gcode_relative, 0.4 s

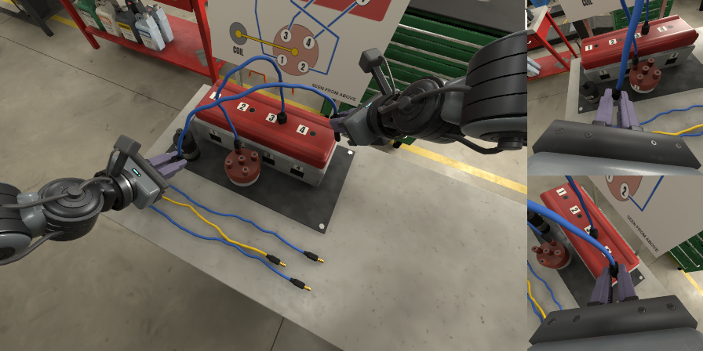R 501 -224 251, 60 12 -79, 43 -88 18, 15. L 495 132 201, 62 -51 -60, -76 -58 -30, 14. Base. Head -10 64. Camera 221 -11 636, 43 -8 -90, -17 -98 0

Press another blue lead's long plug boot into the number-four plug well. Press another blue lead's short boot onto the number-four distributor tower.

T1 G91 G1 X19.2 Y8.0 Z-3.2 A7.7 B-4.6 C-13.8 S0.0
T2 G91 G1 X-0.3 Y-59.0 Z0.0 A-6.5 B6.0 C10.8 S0.0
